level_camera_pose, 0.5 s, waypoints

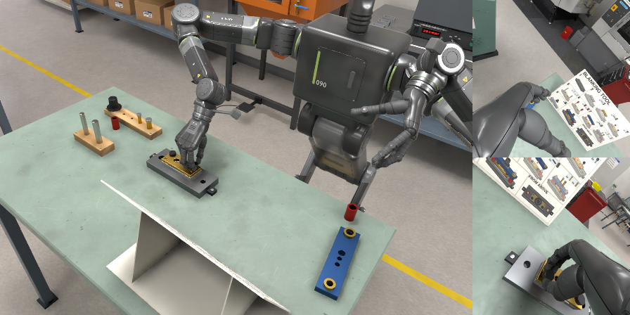R -93 748 881, 1 100 0, -56 0 -83, 14, tips 15 32 124, 23 60 125, 7 61 125, -10 43 56, -22 42 51. L 292 447 635, -88 47 -4, -25 -40 88, 96, tips 15 12 123, 21 -106 124, 4 -106 125, -13 -107 122, -28 -104 102. Base. Camera 816, 3 63 77, 100 -5 0
R477687470501600500444500417014t500500500i500500500m500500500r500500500l500500500 L573612409412547496475460588096t500500500i500500500m500500500r500500500l500500500 B500500500

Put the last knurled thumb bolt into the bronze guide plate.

R476687470500600500401500510000t499518494i499491497m499489495l501499500
